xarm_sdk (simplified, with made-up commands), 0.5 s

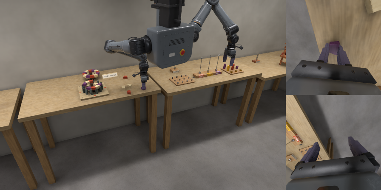R -111 -576 1108, 0 0 -100, -94 34 0, 94. L 251 70 887, 0 0 -100, 90 -43 0, 29. Base. Camera -1149 907 1782, 74 -44 -51, -52 -86 -2
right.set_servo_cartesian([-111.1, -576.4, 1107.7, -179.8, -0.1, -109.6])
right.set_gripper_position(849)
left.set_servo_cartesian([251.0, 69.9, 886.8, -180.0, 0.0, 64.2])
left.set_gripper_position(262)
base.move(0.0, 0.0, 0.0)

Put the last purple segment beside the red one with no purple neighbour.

left.set_servo_cartesian([260.4, 81.6, 943.7, -180.0, 0.1, 63.2])
left.set_gripper_position(172)
